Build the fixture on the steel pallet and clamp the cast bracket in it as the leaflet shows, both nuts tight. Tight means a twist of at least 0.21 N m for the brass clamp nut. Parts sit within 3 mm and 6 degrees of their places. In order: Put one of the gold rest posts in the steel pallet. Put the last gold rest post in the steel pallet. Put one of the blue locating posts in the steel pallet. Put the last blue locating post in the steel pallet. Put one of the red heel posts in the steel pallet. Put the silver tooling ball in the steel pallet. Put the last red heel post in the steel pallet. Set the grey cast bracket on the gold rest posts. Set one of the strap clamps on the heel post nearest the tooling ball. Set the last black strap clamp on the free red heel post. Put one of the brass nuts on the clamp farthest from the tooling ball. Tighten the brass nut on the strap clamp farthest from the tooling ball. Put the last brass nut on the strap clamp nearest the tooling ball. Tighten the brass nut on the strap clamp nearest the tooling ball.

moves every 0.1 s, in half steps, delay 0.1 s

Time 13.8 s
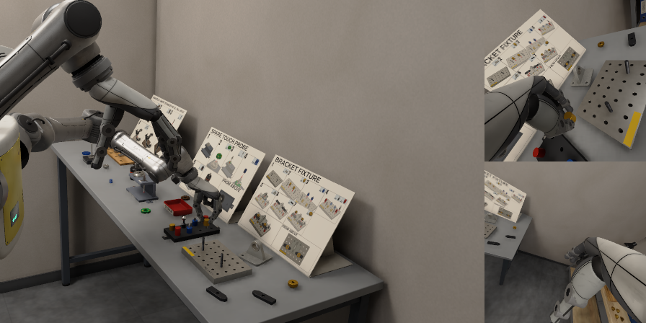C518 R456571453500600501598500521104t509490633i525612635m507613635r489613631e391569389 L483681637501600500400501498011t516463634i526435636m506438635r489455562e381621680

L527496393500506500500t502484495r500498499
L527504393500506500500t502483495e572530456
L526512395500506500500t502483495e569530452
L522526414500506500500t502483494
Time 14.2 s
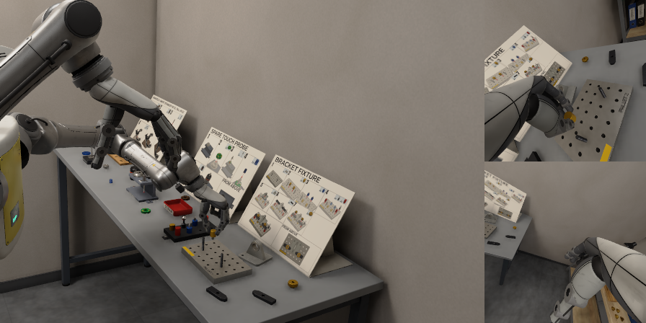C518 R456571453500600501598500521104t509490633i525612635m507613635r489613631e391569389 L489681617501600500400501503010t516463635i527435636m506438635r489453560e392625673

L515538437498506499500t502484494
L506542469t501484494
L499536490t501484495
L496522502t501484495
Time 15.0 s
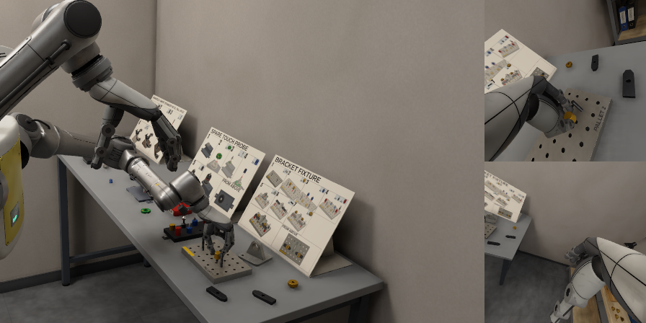C518 R456571453500600501598500521104t509490633i525612635m507613635r489613631e391569389 L493691603501600499400501506010t516463634i527435636m506438635r489453560e400635665

L495500501498500496500t502484494
L492502502495500493500t502484494
L494504503t502483495
L496506502t502483495
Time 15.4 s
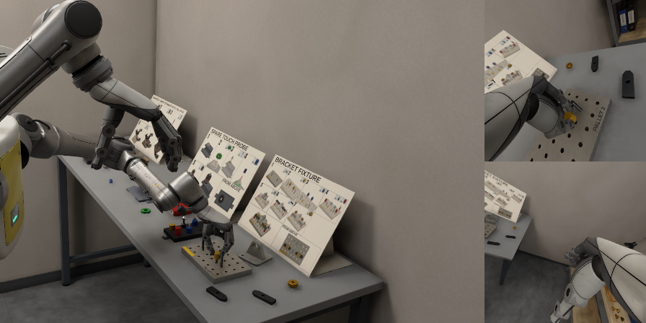C518 R456571453500600501598500521104t509490633i525612635m507613635r489613631e391569389 L492691603504600497400504506010t516463634i527436636m506438635r489453560e398636666

L500504500t502483495
L500504500t502483495
L497504501t502483495
L496506502t502483495
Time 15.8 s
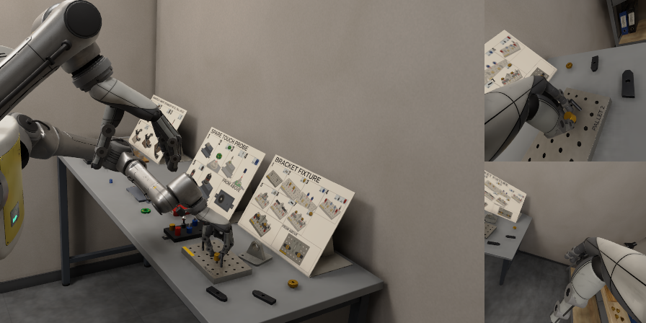C518 R456571453500600501598500521104t509490633i525612635m507613635r489613631e391569389 L492692603504600497400504506010t516463634i527436636m506438635r489453560e398637666

L497498501t502483495m500504499
Lt502483495
Lt502483494
Lt502483494
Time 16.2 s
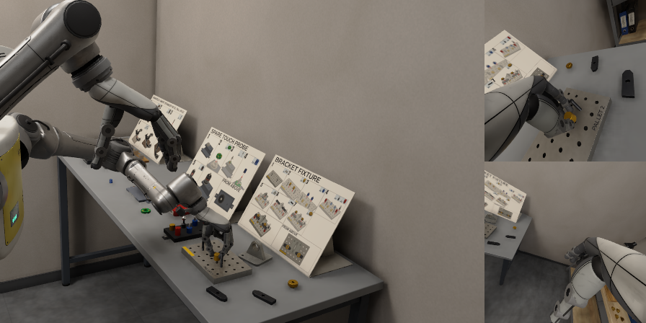C518 R456571453500600501598500521104t509490633i525612635m507613635r489613631e391569389 L492692603504600497400504506010t516463635i527436636m506438635r489453560e398637666

Lt502483494
Lt502483495m500504498
Lt502483495i496513496
L497496501t502483495
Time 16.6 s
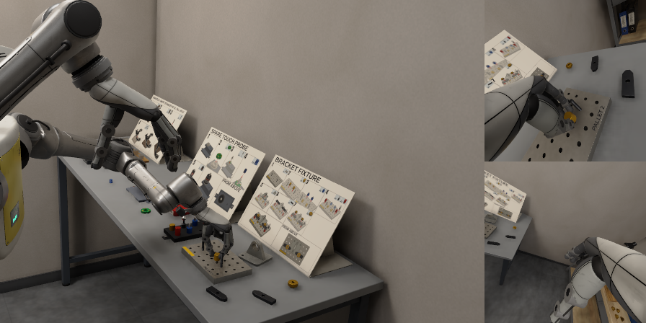C518 R456571453500600501598500521104t509490633i525612635m507613635r489613631e391569389 L492692603504600497400504506010t516463635i527436636m506438635r489453560e398637666

L497494501t502483494
Lt502483494
L498496503t502483494
L497500505t502483494
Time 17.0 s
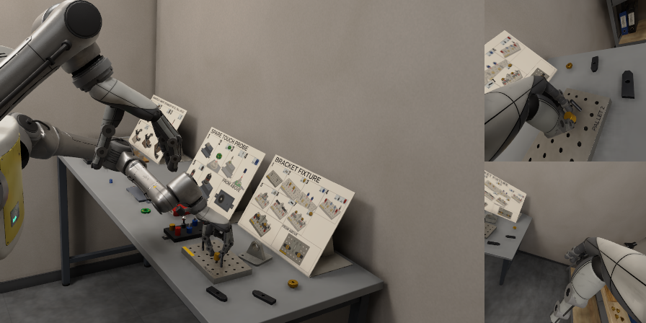C518 R456571453500600501598500521104t509490633i525612635m507613635r489613631e391569389 L492692603504600497400504506010t516463634i526435637m506438635r489453560e398637666

Lt502483494
L496502502t502483494
L497502501t501483495
L497504501t501483495
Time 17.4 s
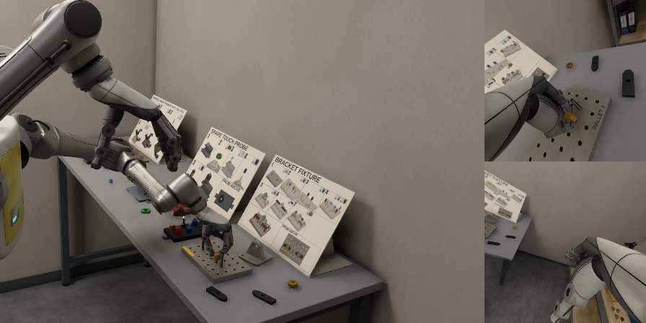C518 R456571453500600501598500521104t509490633i525612635m507613635r489613631e391569389 L492692604504600497400504506010t516463634i526435637m506438635r489453560e398637666

Lt501483495
L497502501t501483494m500503498
L497502501t501483494
L497504501t501483495
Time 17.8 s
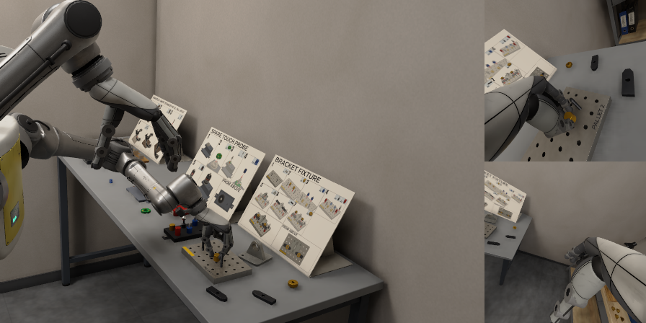C518 R456571453500600501598500521104t509490633i525612635m507613635r489613631e391569389 L492693604504600497400504506010t516463634i526435637m506438635r489453560e398637666

L497506501t501484495
L497508501t501484495i497514495
L497508501t501483495
L499506502t501483495
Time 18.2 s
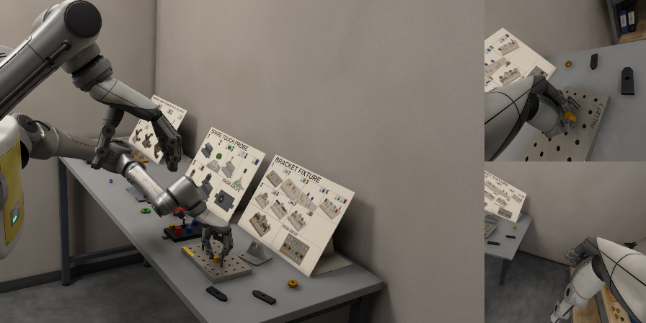C518 R456571453500600501598500521104t509490633i525612635m507613635r489613631e391569389 L492695603504600497400504506011t516463635i526435637m506438635r489453560e398638666

Lt501483494
Lt501483494
Lt501483494m500503499
Lt501485495i498512495
Lt500493498i499505498m500501499
Lt500500501i500500501m500500499
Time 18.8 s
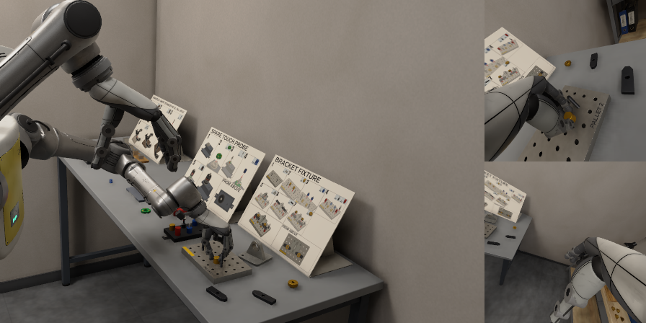C518 R456571453500600501598500521104t509490633i525612635m507613635r489613631e391569389 L492695603504600497400504506011t516463634i526435636m506438635r489453560e398639665

Lt500501500i500499500m500499500
Lm500499500
Lt500500499i499499499m500499500
Lt500501499i499498500m500497500
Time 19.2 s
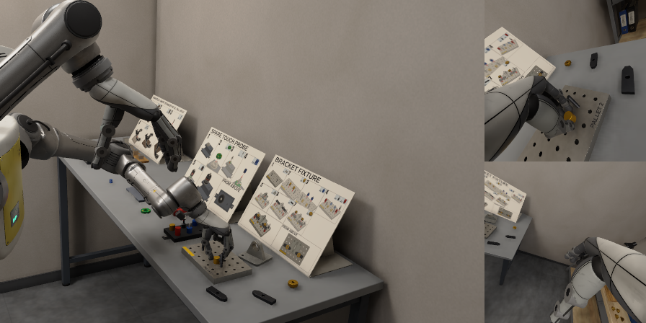C518 R456571453500600501598500521104t509490633i525612635m507613635r489613631e391569389 L492696604504600497400504506014t516465635i526433636m506436634r489453560e398639665

Lt499505500i499494500m500493501r500501502
Lt499505500r500502505
L497498501t500503500i500498499r500501506
Li501501499m500499500r500501506
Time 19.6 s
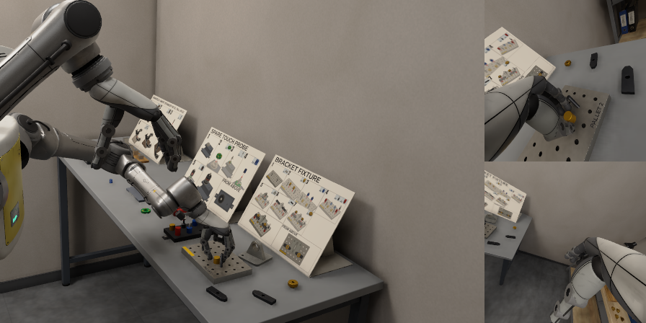C518 R456571453500600501598500521104t509490633i525612635m507613635r489613631e391569389 L492695604504600497400504506025t515470634i525428636m506430635r489455564e398639665

L496484502t500499500i501502499r500501505
L495464504r500502504
L483446522r500501503
L464442546
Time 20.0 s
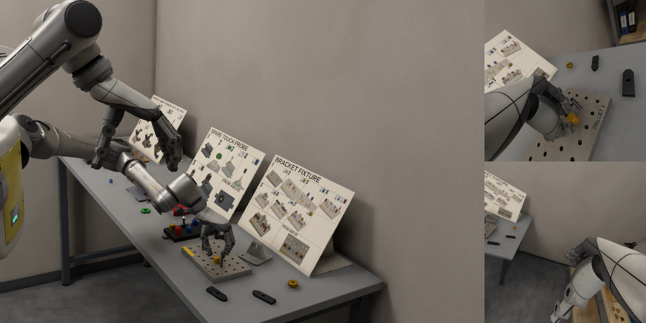C518 R456571453500600501598500521104t509490633i525612635m507613635r489613631e391569389 L492691604504600497400504506023t515469634i526430635m506429635r489456570e397637666

L447450568502500501500
L437464581501500503500e432444553
L433478588e422442552
L434486591501500503500
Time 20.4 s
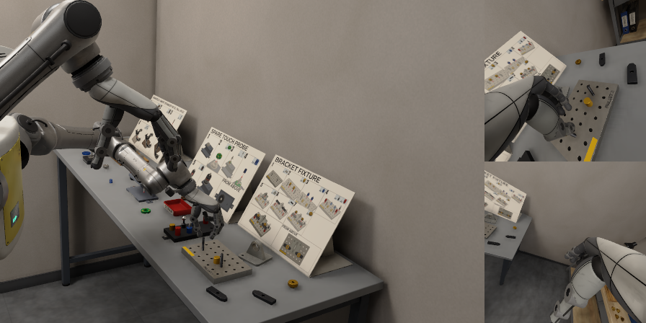C518 R456571453500600501598500521104t509490633i525612635m507613635r489613631e391569389 L479681620504600498400504506023t515469634i526430635m506429635r489456571e382624679

L434492591
L435496589501498503500
L433502588
L433510588502500504500
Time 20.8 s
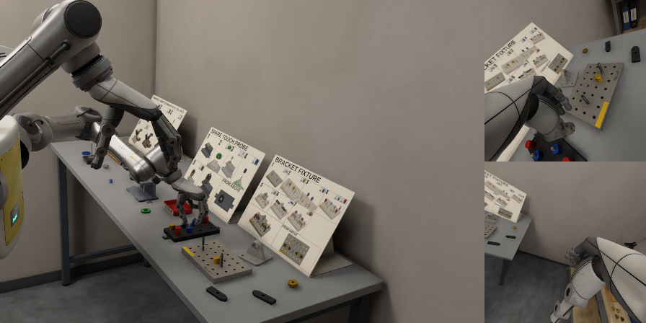C518 R456571453500600501598500521104t509490633i525612635m507613635r489613631e391569389 L467681637503600499400503505023t515469634i526430635m506429635r489456571e368617684

L434518586
L436526583501500503500
L447538568
L463550548
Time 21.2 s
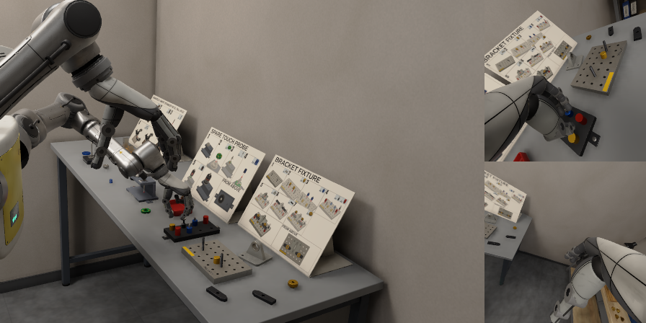C518 R456571453500600501598500521104t509490633i525612635m507613635r489613631e391569389 L454685654501600500400501506023t515469634i526430635m506429635r489456571e351607687

L480552527
L491544511502500501500
L497526501
L499510497
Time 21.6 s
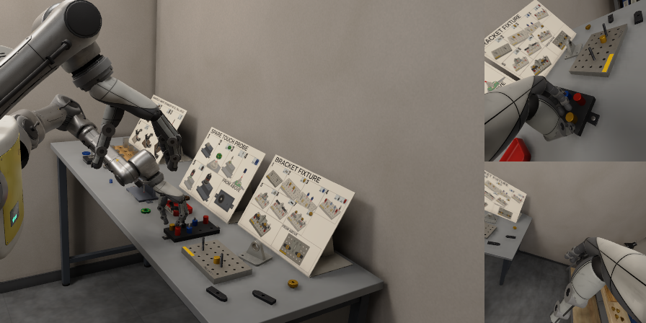C518 R456571454500600501598500521104t509490633i525612635m507613635r489613631e391569389 L450695659500600500400500506023t515469634i526430635m506429635r489456571e348610687

L498500499
hold
hold
L502500501t500499500
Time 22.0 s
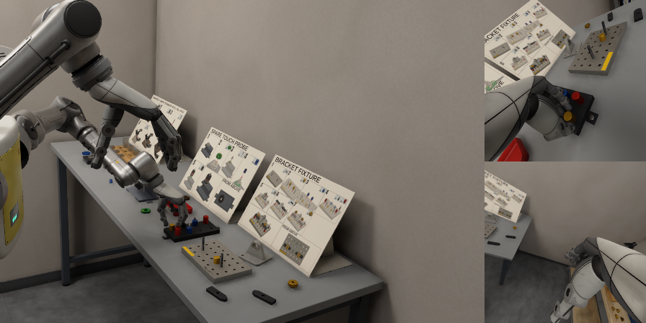C518 R456571453500600501598500521104t509490633i525612635m507613635r489613631e391569389 L450696659500600500400500506023t515469634i526430635m506429635r489456571e348611687

L503502502t501496500i500504500m500504500
Lt501495500m500505500
Lt501495500i500504500
Lt501495500i500505500m500505500
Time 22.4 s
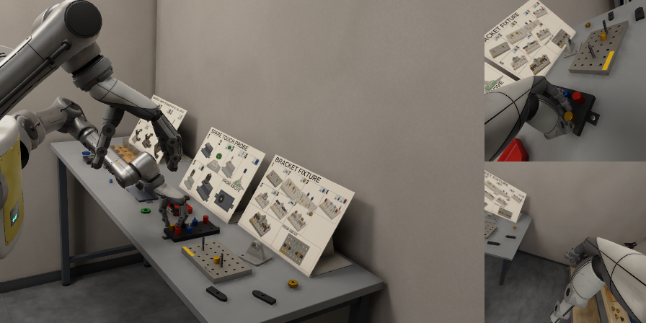C518 R456571453500600501598500521104t509490633i525612635m507613635r489613631e391569389 L451696659500600500400500506016t516465634i526433635m506433635r489456571e348611687

Lt500501500i499500500m500505500
Lm500505500
Lm500505500
Lt501493498i500503499m500501499
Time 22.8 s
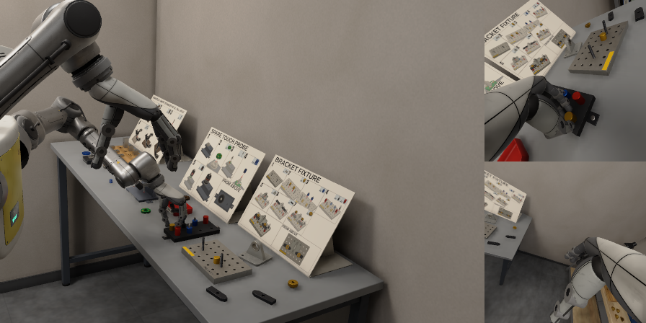C518 R456571453500600501598500521104t509490633i525612635m507613635r489613631e391569389 L451696659500600500400500506014t516466635i525433635m506439636r489456571e348611687

L498496499t501489497i500506499m500502498r500500498
L498480499t501490498i500505499r500500497
L500458496t501491498i499506498m500503498r500500497
Re499496502 L509436484t501490498i498508498r500500497e512460500
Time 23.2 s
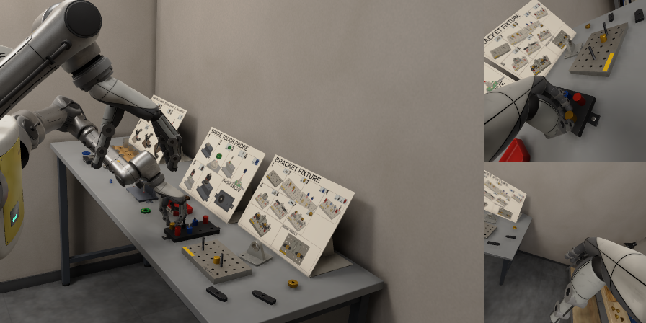C518 R456571454500600501598500521104t509490633i525612635m507613635r489613631e391569389 L451694659500600500400500506011t516463634i526433636m506440634r489456569e348610687

L523424467t501490497m500503499r500500497
L539430449t501489496r500500497
L549444431499500502500t501488496i499509497m500503499r500500497
L557458422t501488497i499510497m500504499r500499497
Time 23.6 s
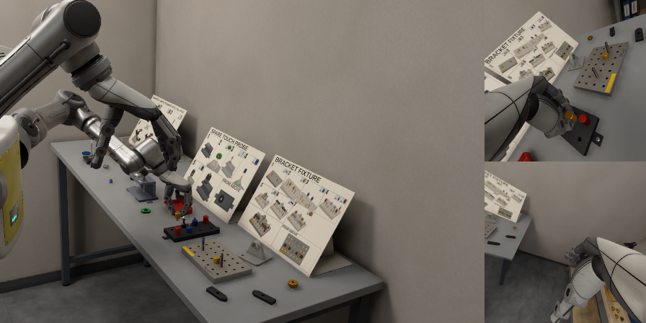C518 R456571453500600501598500521104t509490633i525612635m507613635r489613631e391569389 L459679649500600500400500505010t516462634i526433636m506440634r489456565e355605687

L561470418t501487496i498511496r500499497
L561480418t501486496r500499497
L562486416t501485495i498512496r500499498
L562494416t501485495
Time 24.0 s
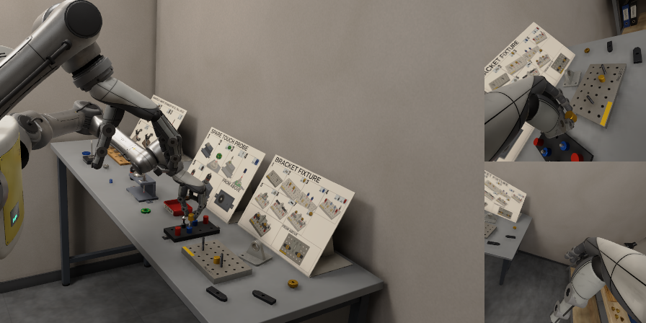C518 R456571453500600501598500521104t509490633i525612635m507613635r489613631e391569389 L470675635499600500400499505009t516462634i526433636m506442634r489455561e368612685

L560504417t501485495r500498499e592542461
L552526426t501485495e579544460
L542546443t501485495i497512496e561550462
L522560469t501485495m500502499e532552472
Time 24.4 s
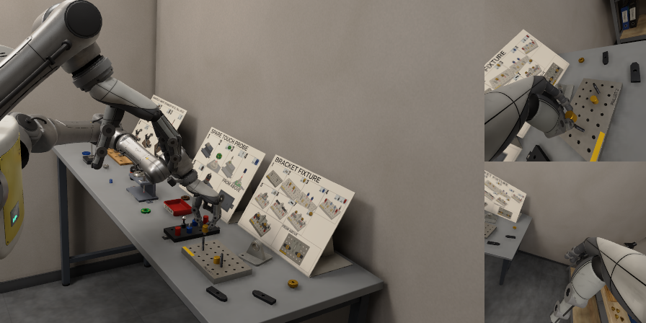C518 R456571453500600501598500521104t509490633i525612635m507613635r489613631e391569389 L484679617499600500400499505008t516462634i527433636m506442634r489453560e389623676

L505562491t501485495e510546483
L496550502t501485495e498534492
L495536501t501485495e496524495
L497516501t501485495
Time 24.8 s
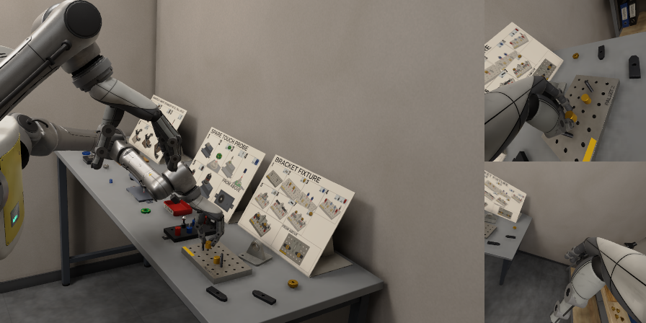C518 R456571453500600501598500521104t509490633i525612635m507613635r489613631e391569389 L485689616499600500400499506008t516462634i526433636m506442634r489453560e390629674

Lt501485495m500501499
Lt501485495
Lt501485495
Lt501485496i497513496
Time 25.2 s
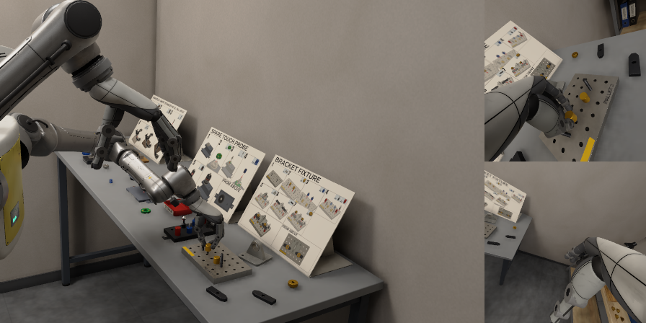C518 R456571453500600501598500521104t509490633i525612635m507613635r489613631e391569389 L485691616500600500400500506008t516462634i526433636m506442634r489453560e390631673

Lt501485496m500501500
L496498502t501485495
L498498503t501486495i498514495
Lt500486495
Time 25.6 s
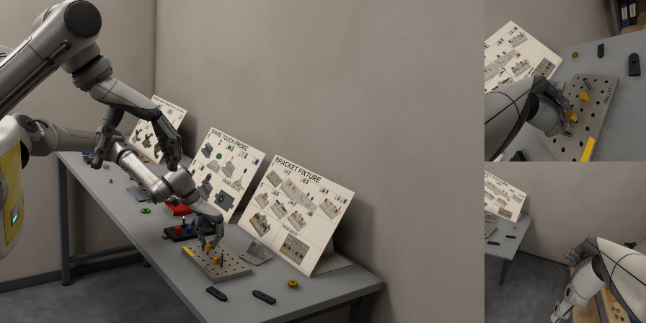C518 R456571453500600501598500521104t509490633i525612635m507613635r489613631e391569389 L485691616500600500400500506008t517462634i526433636m506441634r489453560e390631673

Lt500486495
Lt500486495
Lt500486495
L496500502495500497500t500490497i497511496m500499500
L492500507487500490500t500490497
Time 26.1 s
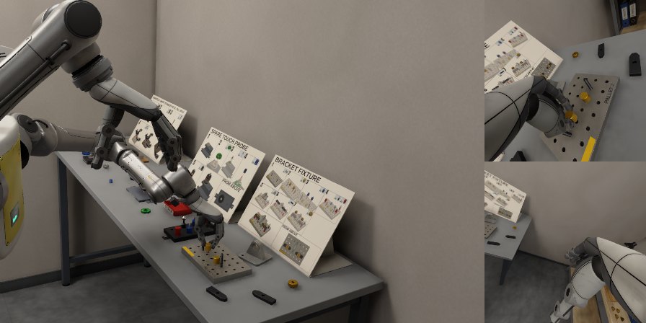C518 R456571453500600501598500521104t509490633i525612635m507613635r489613631e391569389 L485691616500600499400500506009t516462634i526433636m506441634r489453560e389631674

L491502508485500489500t500490497
L492502507490500494500t500489497
L498502503t500488496i498512496
L500504500t500488496
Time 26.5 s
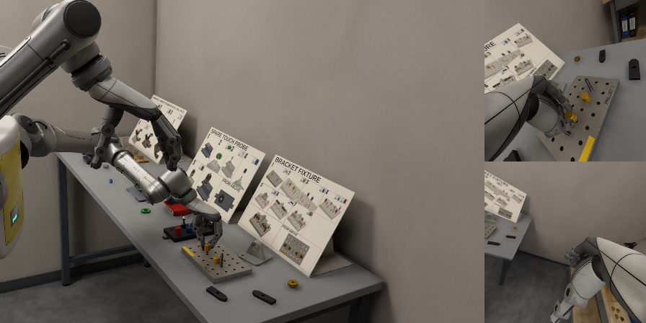C518 R456570453500600501598500521104t509490633i525612635m507613635r489613631e391569389 L484691617505600492400506505009t516462634i526433636m506441634r489453560e384633675

L498506499t500488496
L497506501t500488496
L497504501t500490497i498511497
L497504501t500490497
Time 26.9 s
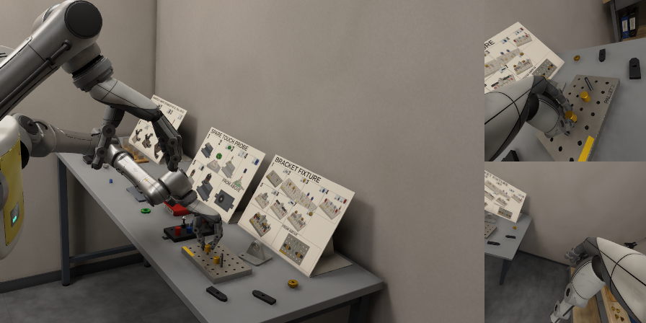C518 R456571453500600501598500521104t509490633i525612635m507613635r489613631e391569389 L484693617505600492400506505009t516462634i526433636m506441634r489453560e384633675

L497506501t500490497
L498508499t500490497
L498508499t499490497
L497508501t499490497
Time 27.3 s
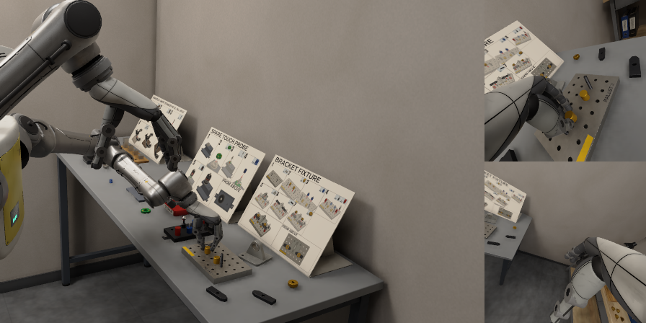C518 R456571453500600501598500521104t509490633i525612635m507613635r489613631e391569389 L484694617505600492400506505009t516462634i526433636m506441634r489453560e384635675

L497506501t499490497
Lt499490497
Lt499490497
Lt499490497
Lt499490497
Lt499490497
Lt499492498i499508498
Lt500497499i500503499
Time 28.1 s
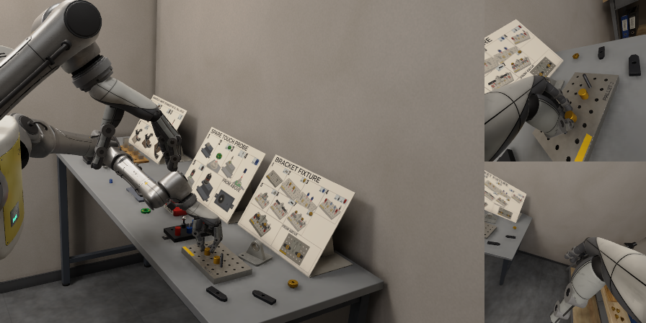C518 R456571453500600501598500521104t509490633i525612635m507613635r489613631e391569389 L484695617505600492400506505009t516463634i526433636m506441634r489453560e384635675

Lt500501500i500499500
Lm500499500
Lt500501500i499499500m500498500
Lt500501500
Lt500503500i500497500m500496500
Lt499505500i500495500m500491501r500502503
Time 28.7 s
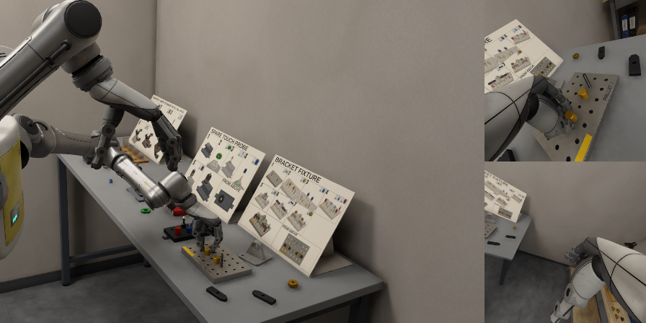C518 R456571453500600501598500521104t509490633i525612635m507613635r489613631e391569389 L484695617505600492400506505014t516465634i526431636m506439634r489453560e384635675

Li500497499r500503507
Lt500502500i500501499r500503507
L497496501r500501506
L497480501i500502500r500500504
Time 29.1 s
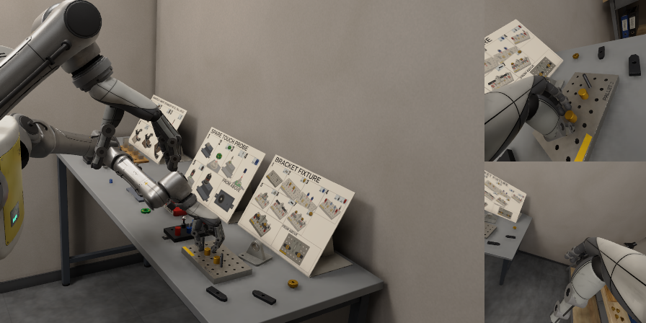C518 R456571453500600501598500521104t509490633i525612635m507613635r489613631e391569389 L484695617505600492400506505023t515469634i526429635m506430635r489456568e384635675

L498458503r500500503
L492436514502500501500
L484426532
L472440560503500502500r500500501e466432531
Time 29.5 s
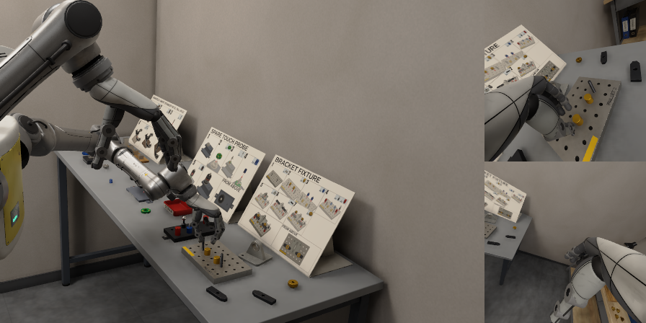C518 R456571453500600501598500521104t509490633i525612635m507613635r489613631e391569389 L483686619505600492400505505023t515469634i526430635m506430635r489456571e384631676

L461466588505500503500
L454488603507500504500
L453502602504500505500
L454518600504500505500
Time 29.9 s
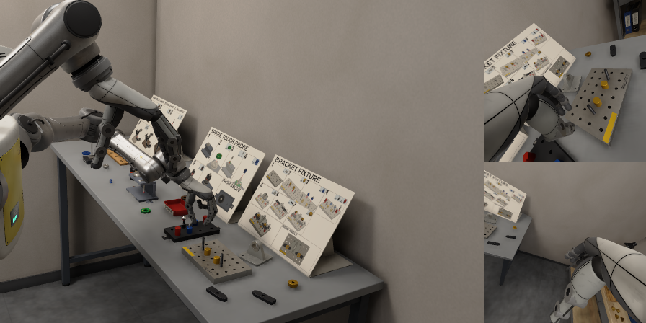C518 R456571453500600501598500521104t509490633i525612635m507613635r489613631e391569389 L474680639503600496400503505023t515469634i526430635m506430635r489456571e370616684

L457532595505500503500
L467548573505500503500
L477558547505500503500
L490556522
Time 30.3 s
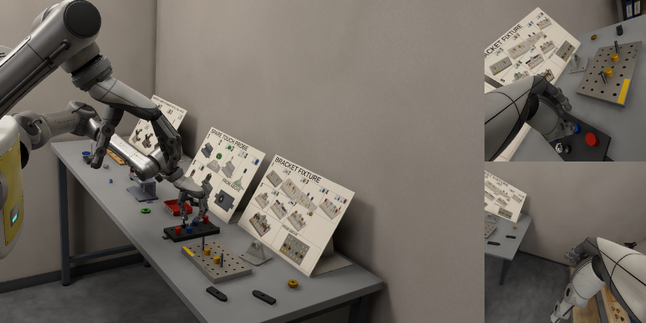C518 R456570453500600501598500521104t509490633i525612635m507613635r489613631e391569389 L467689655500600500400500506023t515469634i526430635m506430635r489456571e361614686

L496542507
L497522501
hold
L498498499
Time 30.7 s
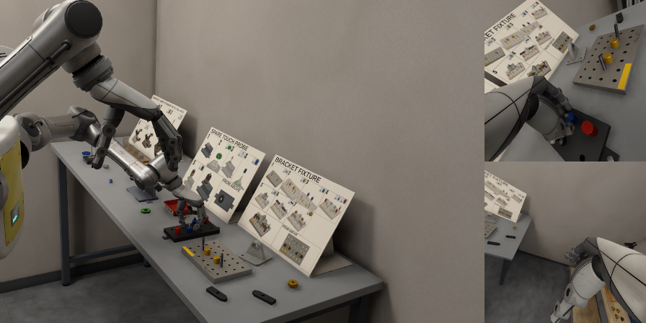C518 R456571453500600501598500521104t509490633i525612635m507613635r489613631e391569389 L467696656500600500400500506023t515469634i526430635m506430635r489456571e361618686

hold
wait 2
L498498499
L499498497
hold
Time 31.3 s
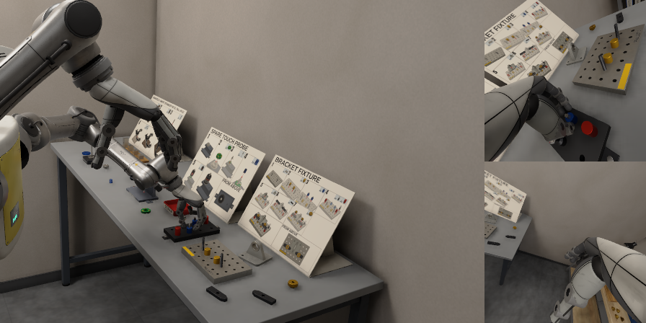C518 R456571453500600501598500521104t509490633i525612635m507613635r489613631e391569389 L467696656500600500400500506023t515469634i526430635m506430635r489456571e361618685

hold
hold
L496502500t501496500i500504500m500503500
L495504501t501495500i500505500m500504500e503498499
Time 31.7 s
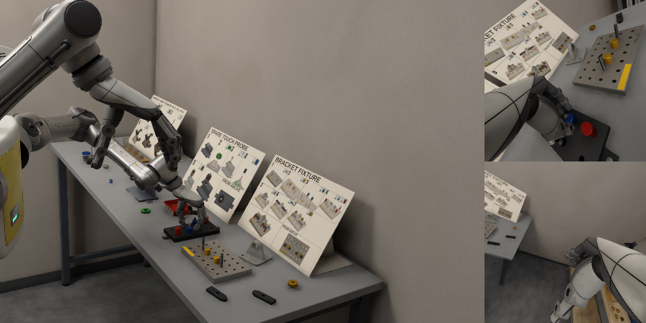C518 R456571453500600501598500521104t509490633i525612635m507613635r489613631e391569389 L467696656500600500400500506021t515468634i526430636m506431635r489456571e362618685

L496502500t501495500i500505500m500504500e504494500
Lt501495500i500506500m500505500e504496500
Lt500501500i500501500m500505500
Lm500505500
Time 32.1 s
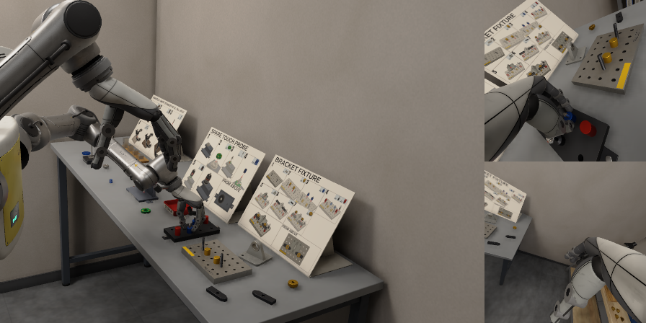C518 R456571453500600501598500521104t509490633i525612635m507613635r489613631e391569389 L467696656500600500400500506014t516465635i526434636m506436635r489456571e362617686

Lt500497499i499502499m501500500
Lt501489498i499506499m500501499r500500499
Lt502485496i499508498m500503498r500500497
L497496501t501486496i499508498m500505498
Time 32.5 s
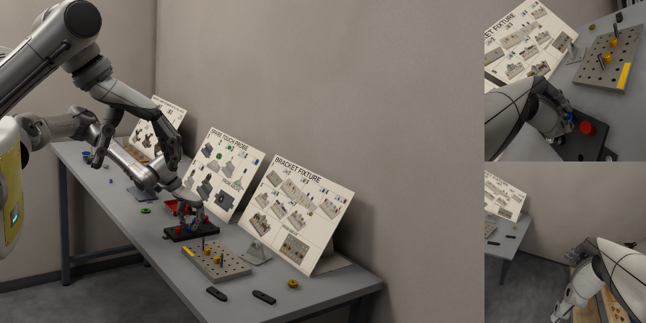C518 R456571453500600501598500521104t509490633i525612635m507613635r489613631e391569389 L466696656500600500400500506012t516464635i526435636m507437635r489456570e362617686

L498480499t501487496i498509497m500505498r500500497
L504460493t501488496r500500497
L526452467t501487496i498510497r500500497
L549458438t501487496r500500497
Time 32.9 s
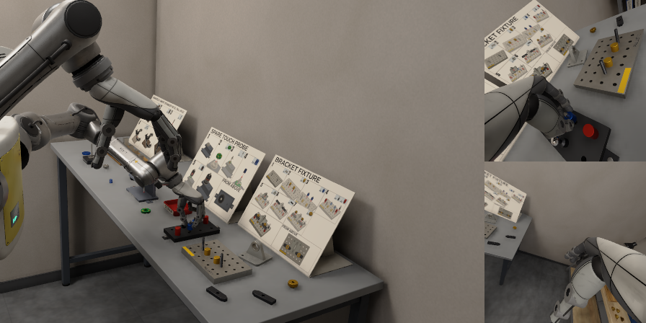C518 R456571454500600501598500521104t509490633i525612635m507613635r489613631e391569389 L467691655500600500400500505011t516464634i526435636m507438635r489456567e362615686

L568472419t501486496r500499497
L572482415t501485496m499505498r500499497
L573488413t502485496r500499497
L573492413t502484495i497511496m500506497
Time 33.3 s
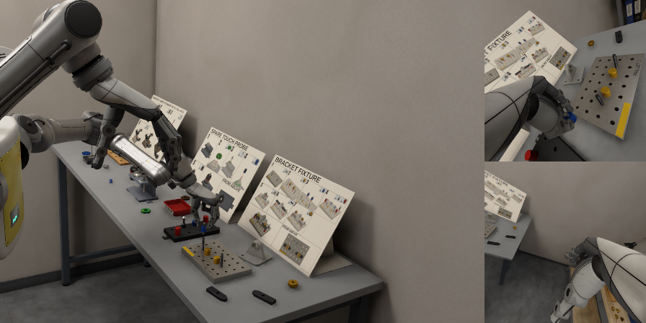C518 R456571453500600501598500521104t509490633i525612635m507613635r489613631e391569389 L482686638500600500400500506011t516464635i527435636m506439635r489455563e376620682

L572496412t502484495i497512496r500499498e592530449
L571500414t502484495e590526444
L569506417t502484495r500499499e586526439
L561512427t502484495
